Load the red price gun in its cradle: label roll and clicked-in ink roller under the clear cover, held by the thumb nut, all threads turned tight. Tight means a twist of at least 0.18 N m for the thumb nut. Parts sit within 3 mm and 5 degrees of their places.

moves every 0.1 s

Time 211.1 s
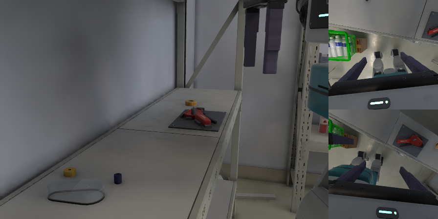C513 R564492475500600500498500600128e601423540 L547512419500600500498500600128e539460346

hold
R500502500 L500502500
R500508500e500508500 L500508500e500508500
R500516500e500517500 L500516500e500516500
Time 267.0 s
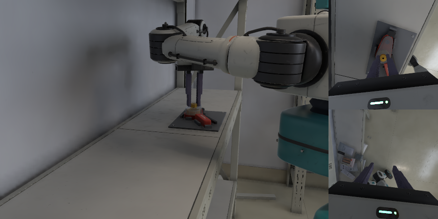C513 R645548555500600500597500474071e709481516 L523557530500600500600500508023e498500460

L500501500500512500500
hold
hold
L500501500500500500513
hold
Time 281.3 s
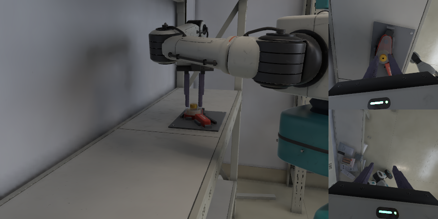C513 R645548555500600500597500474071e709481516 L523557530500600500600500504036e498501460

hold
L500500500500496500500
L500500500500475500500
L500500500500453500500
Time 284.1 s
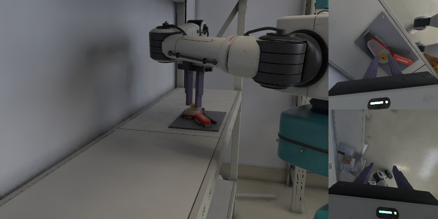C513 R645548555500600500597500474071e709481516 L523557530499600500565500424036e498500460

hold
hold
L500500500500500500464
hold
hold
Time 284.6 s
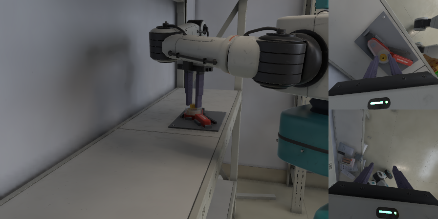C513 R645548555500600500597500474071e709481516 L523557530499600500566501424032e498500460

hold
hold
hold
L500500500500505500500
L500500500500525500500
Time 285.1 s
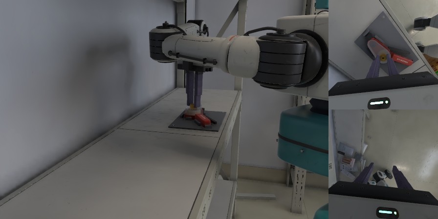C513 R645548555500600500597500474071e709481516 L523557530499600500563501423024e498500460

L500500500500547500500
L500500500500557500500
L500500500499559500500
L500500500499559500500
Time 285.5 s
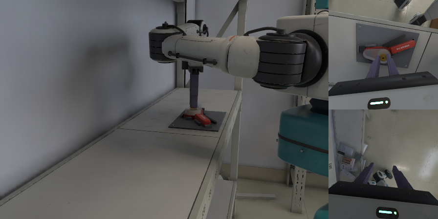C513 R645548555500600500597500474071e709481516 L523557530500600500489500401024e498500460

L500500500499559500500
L500500500500559500500
L500500500500559500500
L500500500500559500500
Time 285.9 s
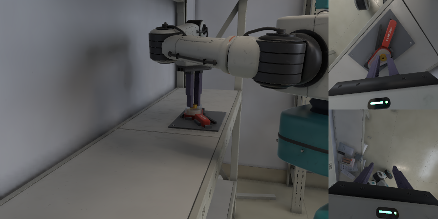C513 R645548555500600500597500474071e709481516 L523557530500600500416500446024e498500459

L500500500500559500500
L500500500500559501500
L500500500500559501500
L500500500500559500500
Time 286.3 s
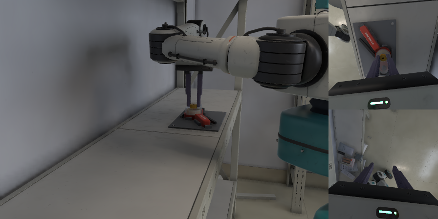C513 R645548555500600500597500474071e709481516 L523557530500600500405500532024e498500460

L500501500500559500500
L500500500500560500500
L500500500500560501500
L500500500500559501500
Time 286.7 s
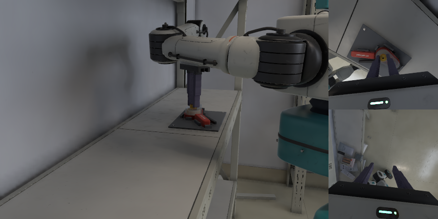C513 R645548555500600500597500474071e709481516 L523557530500600500466500594024e498500460

L500500500500559500500
L500500500500559500500
L500500500500559500500
L500500500500559500500
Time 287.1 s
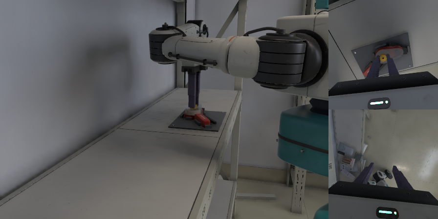C513 R645548555500600500597500474071e709481516 L523557530500600500553500585024e498500460

L500500500500559500500
L500500500500559500500
L500500500500555500500
L500500500500534500500
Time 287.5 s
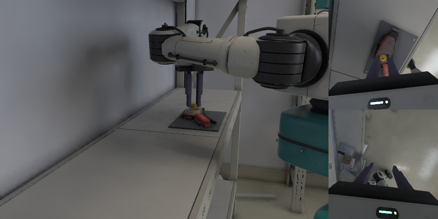C513 R645548555500600500597500474071e709481516 L523557530500600500599500515024e498501460

L500500500500512500500
hold
hold
L500500500500500500512
hold
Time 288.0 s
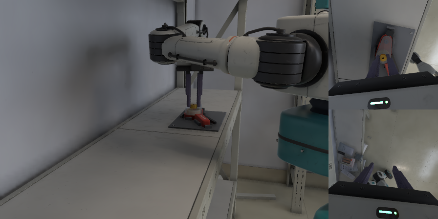C513 R645548555500600500597500474071e709481516 L523557530500600500600500504024e498501459

hold
hold
L500500500500496500500
L500500500500475500500
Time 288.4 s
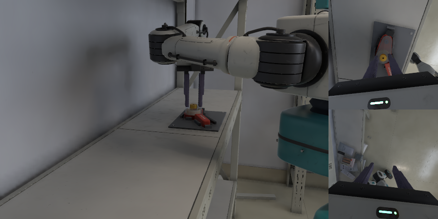C513 R645548555500600500597500474071e709481516 L523557530500600500600500506036e498501459

L500500500500453500500
L500500500500443500500
L500500500500442500500
L500500500500442500500
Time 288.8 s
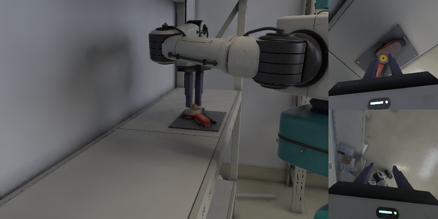C513 R645548555500600500597500474071e709481516 L523557530500600500566500575036e498500460

L500500500500441500500
L500500500500441500500
L500500500500441500500
L500500500501441500500
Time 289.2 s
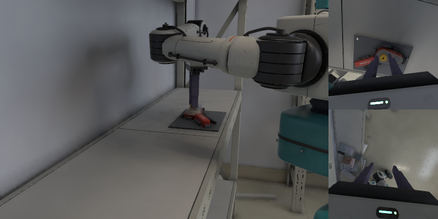C513 R645548555500600500597500474071e709481516 L523557530499600500483500599036e498500460

L500500500501441500500
L500500500500442500500
L500500500500442500500
L500500500501441500500
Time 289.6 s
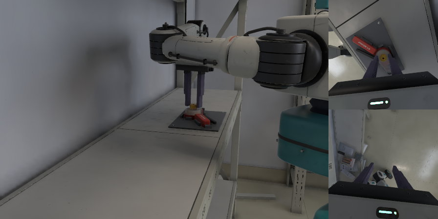C513 R645548555500600500597500474071e709481516 L523557530499600500413500549036e498500460

L500500500501441500500
L500500500500441500500
L501500501500442500500
L500499500500442500500
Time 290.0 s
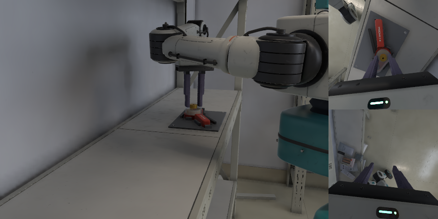C513 R645548555500600500597500474071e709481516 L523557530499600500407499463036e498500460

L500499500501441500500
L500500500501441500500
L500500500500441500500
L500500500500441500500
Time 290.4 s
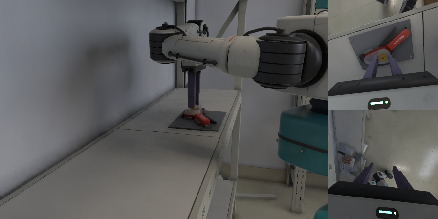C513 R645548555500600500597500474071e709481516 L523557530500600500471500404036e498500460

L500500500500442500500
L500500500500442500500
L500500500500445500500
L500500500500466500500
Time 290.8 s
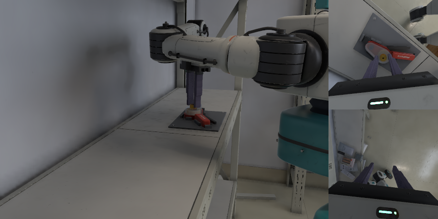C513 R645548555500600500597500474071e709481516 L523557530499600500554500416036e498500460

L500500500500488500500
hold
hold
L500500500500501500482
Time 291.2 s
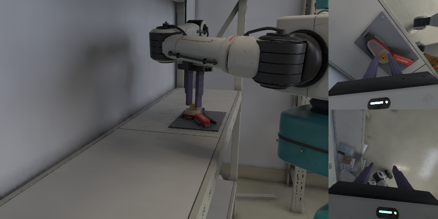C513 R645548555500600500597500474071e709481516 L523557530499600500563500422036e498500460

hold
hold
hold
hold
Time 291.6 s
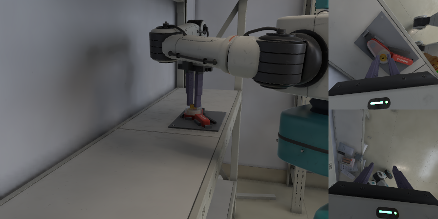C513 R645548555500600500597500474071e709481516 L523557530499600500563500422025e498500460

hold
L500500500500504500500
L500500500500524500500
L500501500500547500500
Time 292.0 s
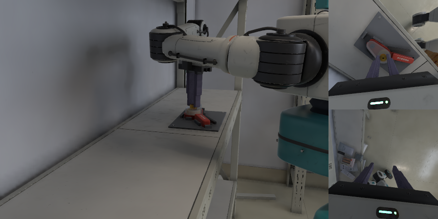C513 R645548555500600500597500474071e709481516 L523557530499600500550500413025e498500460

L500501500500557500500
L500502500500558500500
L500502500500559500500
L500503500499559500500
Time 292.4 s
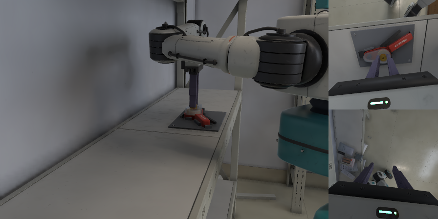C513 R645548555500600500597500474071e709481516 L523557530500600501465500406025e498500459

L500503500499559500500
L500503500500559500500
L500503500500558500500
L500503500500558500500
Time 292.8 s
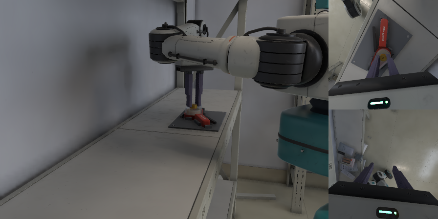C513 R645548555500600500597500474071e709481516 L523557530500600500405500468025e498500459

L500503500499559500500
L500503500499559500500
L500503500500559500500
L500503500500559500500
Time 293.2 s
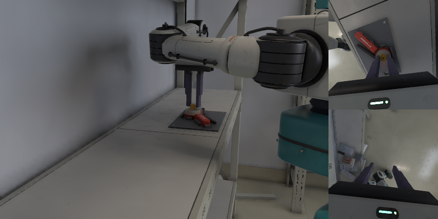C513 R645548555500600500597500474071e709481516 L523557530500600500416500554025e498500460

L500503500500559500500
L500503500500559500500
L500503500500559500500
L500503500500559501500
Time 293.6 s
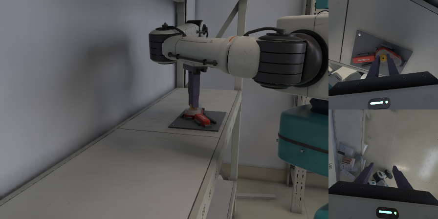C513 R645548555500600500597500474071e709481516 L523557530500600500489500599025e498501459

L500504500500559501500
L500503500499559500504
L500502500499559500504
L500502500500559500500
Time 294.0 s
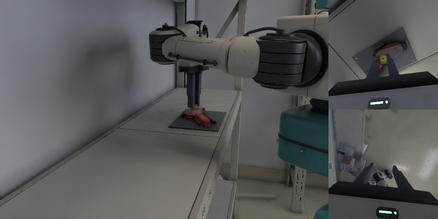C513 R645548555500600500597500474071e709481516 L523557530500600500570500572025e498501460

L500502500500560500500
L500502499500556500500
L500501499500534501500
L500501499499512500500
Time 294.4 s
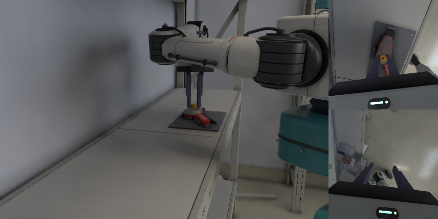C513 R645548555500600500597500474071e709481516 L523558530500600501600500507024e498501459

L499501500499503500500
hold
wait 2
L499501500500501500540
L499501500500501500540
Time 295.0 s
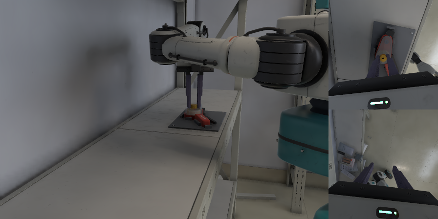C513 R645548555500600500597500474071e709481516 L523558530500600500600500504024e498501460

L499501500500500500540
L500501500500500500540
L501499500501501500520
hold
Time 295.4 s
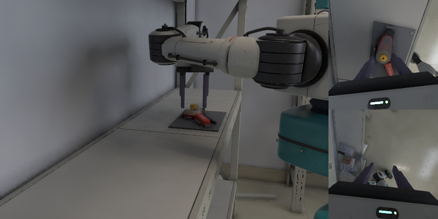C513 R645548555500600500597500474071e709481516 L523558529500600500600500504070e498501459

L500500500500500500500
hold
L500496500
L500488500
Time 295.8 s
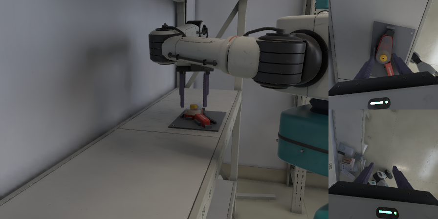C513 R645548555500600500597500474071e709481516 L523557530500600500600500504070e498501460

L504479499500497500500
L512472497500492500500
L525475493500485500500
L539486488500479500500
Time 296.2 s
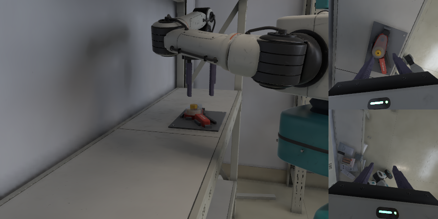C513 R645548555500600500597500474071e709481516 L531546527500600500598500521070e499496460

L544495487500476500500
L542499487499475500500
L535500489499474500500
L528501491500474499500
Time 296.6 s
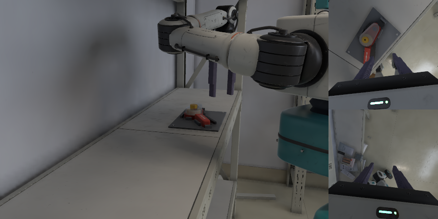C513 R645548555500600500597500474071e709481516 L548546522499600500583501556070e503494463

L520501494500477499500
L513500497500482499500
L507500499500489500500
hold
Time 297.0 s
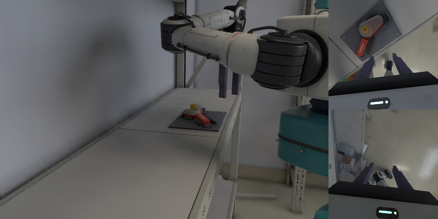C513 R645548555500600500597500474071e709481516 L553546521499600500568500573070e505494465

L500500499500499500500
hold
L500500500
hold
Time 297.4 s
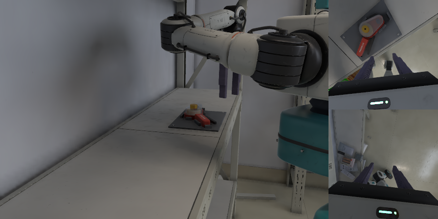C513 R645548555500600500597500474071e709481516 L553546521499600500568500574070e505494465

hold
hold
hold
hold
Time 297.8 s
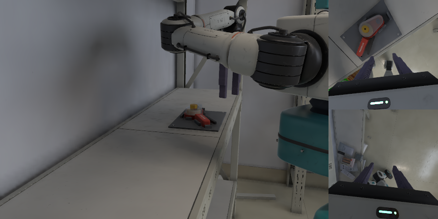C513 R645548555500600500597500474071e709481516 L553546521499600500568500574070e505494465

hold
hold
hold
hold
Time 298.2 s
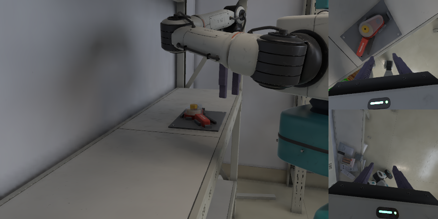C513 R645548555500600500597500474071e709481516 L553546521499600500568500574070e505494465

done
